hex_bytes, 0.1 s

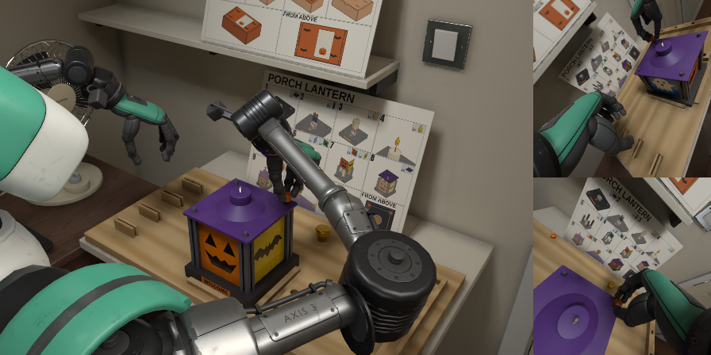R 35 525 820, 0 100 0, 60 0 80, 10, tips 15 34 124, 23 59 125, 6 58 125, -10 43 56, -22 42 51. L -231 511 930, -1 100 0, -94 0 -35, 41, tips 15 -19 124, 21 -75 126, 4 -75 125, -13 -75 122, -27 -77 109. Base. Camera 1556, 0 52 86, 100 0 0

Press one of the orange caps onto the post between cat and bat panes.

802805819800800800FFF800800800800800800800800800800800800800800800800800800800800800936800800800800800800800800800800800800800800800800800800
